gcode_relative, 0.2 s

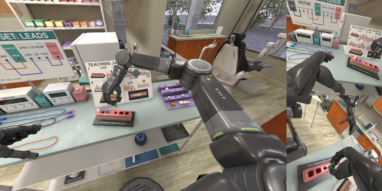R 477 -17 151, -1 0 -100, -37 93 0, 13, tips 15 33 124, 24 60 126, 6 61 125, -10 41 60, -21 41 54. L 356 267 172, 18 -68 -71, -97 -26 0, 96, tips 15 12 123, 21 -106 124, 4 -106 125, -13 -107 122, -28 -104 102. Base. Head -21 39. Camera 90 -28 513, 70 -27 -66, -35 -94 2

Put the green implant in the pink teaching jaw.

T1 G91 G1 X1.3 Y7.7 Z-20.5 A0.2 B-0.6 C0.6 S0.0
